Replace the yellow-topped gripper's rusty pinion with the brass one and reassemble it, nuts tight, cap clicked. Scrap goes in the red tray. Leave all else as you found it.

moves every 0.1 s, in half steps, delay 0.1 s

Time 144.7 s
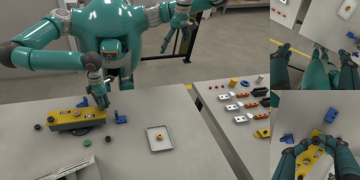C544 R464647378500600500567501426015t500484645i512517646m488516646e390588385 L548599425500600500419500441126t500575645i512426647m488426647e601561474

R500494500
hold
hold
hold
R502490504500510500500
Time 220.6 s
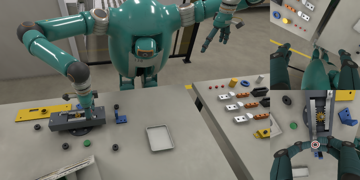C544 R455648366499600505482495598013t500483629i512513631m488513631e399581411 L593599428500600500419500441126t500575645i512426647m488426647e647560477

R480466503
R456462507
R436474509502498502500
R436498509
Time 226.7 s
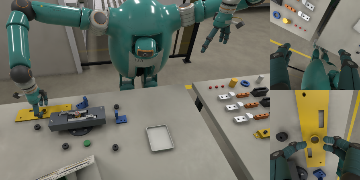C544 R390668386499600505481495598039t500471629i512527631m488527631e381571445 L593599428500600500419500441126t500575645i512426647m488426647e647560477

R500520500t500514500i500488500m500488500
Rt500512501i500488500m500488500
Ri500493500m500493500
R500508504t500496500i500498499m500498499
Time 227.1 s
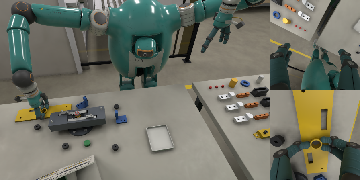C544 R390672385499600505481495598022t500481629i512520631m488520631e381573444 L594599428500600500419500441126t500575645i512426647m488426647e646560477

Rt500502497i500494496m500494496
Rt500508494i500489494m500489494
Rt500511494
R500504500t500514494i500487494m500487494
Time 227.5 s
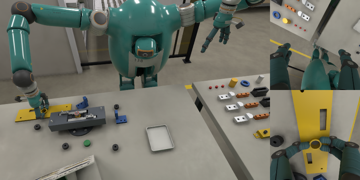C544 R390673385499600505481495598022t500479627i512519630m488519630e381573444 L593599428500600500419500441126t500575645i512426647m488426647e646560477

R500494500
R500484500
R500470500
R500464500
R500474500
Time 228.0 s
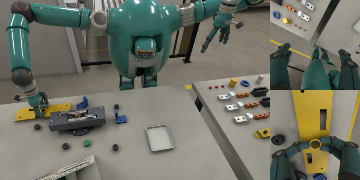C544 R390670385499600505481494598022t500480628i512518631m488518631e381572445 L593599428500600500419500441126t500575645i512426647m488426647e646560477

hold
hold
hold
R508474497
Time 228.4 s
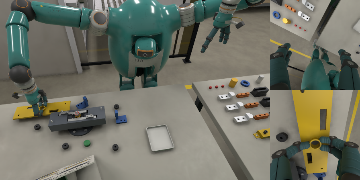C544 R390667385499600506481494598022t500480628i512518631m488518631e381571446 L593599428500600500419500441126t500575645i512426647m488426647e647560477

R518450495
R541430487
R567424479
R582420470
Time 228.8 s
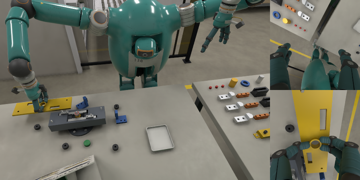C544 R396656383499600505481495598022t500480628i512518631m488519631e381568447 L593599428500600500419500441126t500575645i512426647m488426647e646560477

R588420469500500500500
R590420469
R590422469e517504453
R592432467498500498500e522506442
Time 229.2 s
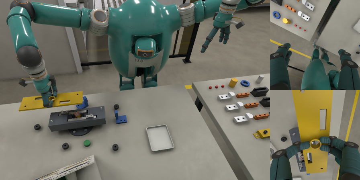C544 R415639377499600505482495598022t500480628i512518631m488518631e383570441 L593599428500600500419500441126t500575645i512426647m488426647e646560477

R594444467498500500500e527508436
R584480472
R568510475
R547546483
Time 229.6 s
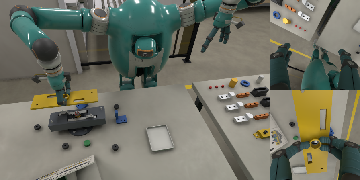C544 R433631370498600504482496598022t500480628i512518631m488518631e388572428 L593599428500600500419500441126t500575645i512426647m488426647e646560477

R529566490
R514564497
R504548500
R500524500
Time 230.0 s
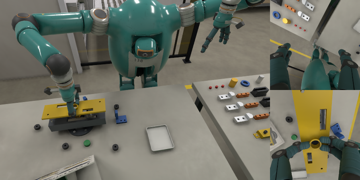C544 R439644368498600504482496598022t500480628i512518631m488518631e391577422 L593599428500600500419500441126t500575645i512426647m488426647e646560477

hold
hold
hold
R500502500498500500500
R502506500
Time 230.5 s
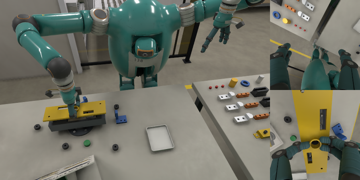C544 R439646368499600504482496598022t500480628i512518631m488518631e391578421 L593599428500600500419500441126t500575645i512426647m488426647e646560477

R500508500
R500508500
R500508500
R502510500
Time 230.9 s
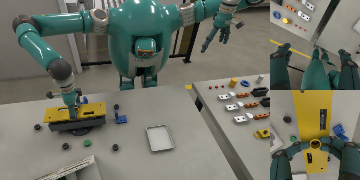C544 R439648368499600503482497598022t500480628i512518631m488518631e391579421 L593599428500600500419500441126t500575645i512426647m488426647e646560477

R500514500
R500516500
R500516500
R500514500
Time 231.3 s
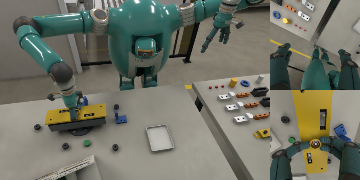C544 R439652368499600503482497598022t500480628i512518631m488519631e391580421 L593599428500600500419500441126t500575645i512426647m488426647e646560477

R500510500
R500508500
hold
hold
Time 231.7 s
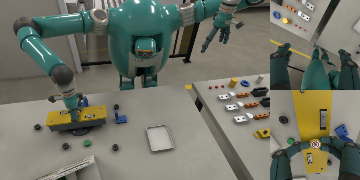C544 R439654368499600503482497598022t500480628i512518631m488518631e391581421 L593599428500600500419500441126t500575645i512426647m488426647e646560477

hold
Rt500510494i500490495m500490495
R500498498t500504499i500496499m500496499
Rt500499500i500501500m500501500
R500498498498500500500t500498500i500502500m500502500
R500500500t500496500i500503500m500504500
Rt500495500i500504500m500504500
R500500500t500494500i500508499m500508499
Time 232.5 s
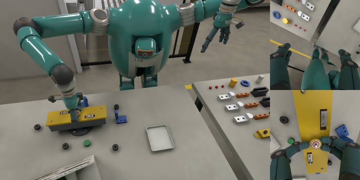C544 R439654368498600503482497598026t500478629i512521631m488521631e391581421 L593599428500600500419500441126t500575645i512426647m488426647e646560477

Ri500506499m500506499
Rt500497501
Rm500501500
hold
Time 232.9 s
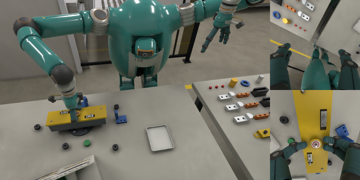C544 R439654368498600503482497598039t500471629i512527630m488528630e391581421 L593599428500600500419500441126t500575645i512426647m488426647e646560477

hold
R500496500
R500480500
R500460500
R500454502
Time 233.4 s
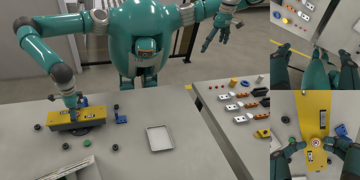C544 R439651368498600502482497598040t500471630i512528630m488528631e391580421 L593599428500600500419500441126t500575645i512426647m488426647e646560477

R500458502
R500476500
hold
hold
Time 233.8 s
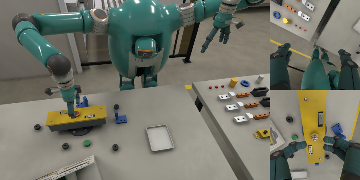C544 R439644368498600503482497598040t500471630i512528630m488528631e391577422 L593599428500600500419500441126t500575645i512426647m488426647e646560477

hold
Rt500495506i500506506m500505506
Rt500483513i500520514m500520514
Rt500468516i500535516m500535516
Rt500465510i500538509m500538509
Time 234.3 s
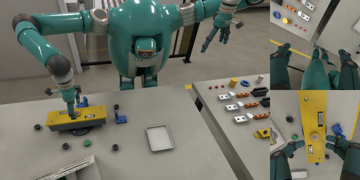C544 R439644368498600503482497598064t500460640i512541641m488541641e391578422 L593599428500600500419500441126t500575645i512426647m488426647e646560477

Rt500475503
Rt500484499m500512499
hold
Ri500501500m500501500
R500494500t500505500i500496500m500496500
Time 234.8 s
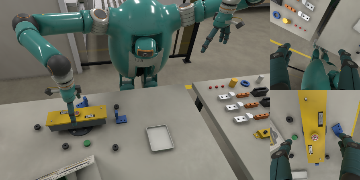C544 R439644368498600503482497598126t500425646i512574647m488574647e391578422 L593599428500600500419500441126t500575645i512426647m488426647e646560477

R500474496500496500500t500512500i500488500m500488500
R497450488500490500500t500511500i500488500m500488500
R490442469500474498500t500509499i500489499m500489499e511484489
R482452443498454498500t500507500i500489500m500489500e518488479
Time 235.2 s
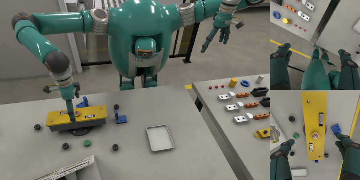C544 R439638367498600502478497598111t500435646i512563647m488564647e391576422 L593599428500600500419500441126t500575645i512426647m488426647e646560477

R474480416498432498500t500506500i500488500m500489500
R469514400498420498500t500506500i500488500m500488500
R471558410498426498500t500506500i500488500m500489500
R477590430496442498500t500507500i500488500m500488500
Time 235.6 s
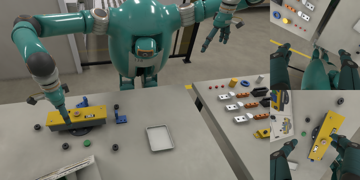C544 R433634350499600501437499578090t500443646i512549647m488550647e397577414 L593599428500600500419500441126t500575645i512426647m488426647e646560477

R485604457496464500500t500508500i500488500m500488500
R492600477498480500500t500509500i500488500m500488500
R497580490498490500500t500509500i500488500m500488500
R498560496t500509500i500489500m500488500
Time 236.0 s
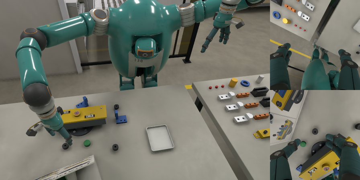C544 R430653340500600500417500555066t500452646i512535647m488536647e402587408 L593599428500600500419500441126t500575645i512426647m488426647e646560477

R500532498t500509500i500495500m500495500
Rt500512500i500496500m500495500
Rt500512500
Rt500503499i500496499m500496499
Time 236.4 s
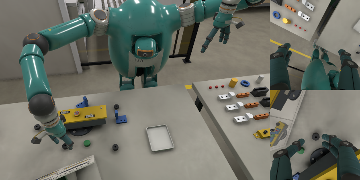C544 R430661339500600500416500554045t500464646i512526647m488527647e402591407 L593599428500600500419500441126t500575645i512426647m488426647e646560477

Rt500511496i500490497m500490497
Rt500505499i500498500m500498500
R500502500t500513497i500494498m500493498
R500516502t500499501i500503501m500503501
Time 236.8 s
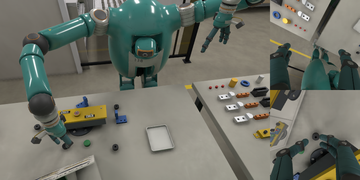C544 R430661339500600499416500554027t500475644i512519645m488519645e402591407 L593599428500600500419500441126t500575645i512426647m488426647e646560477

R500532502i500505501m500505501
R500538502t500495502
R498534502t500502501i500497501m500497501
R500520500t500510501i500492501m500496501
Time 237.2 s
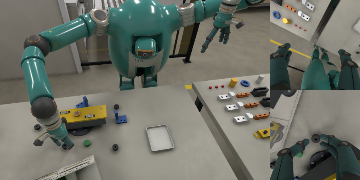C544 R430667339500600500416500554031t500475645i512523646m488523646e402593407 L593599428500600500419500441126t500575645i512426647m488426647e647560477

Ri500495500m500495500
Rt500505500i500494500m500494500
Rt500504498i500495498m500496498
Rt500513494i500488495m500489496
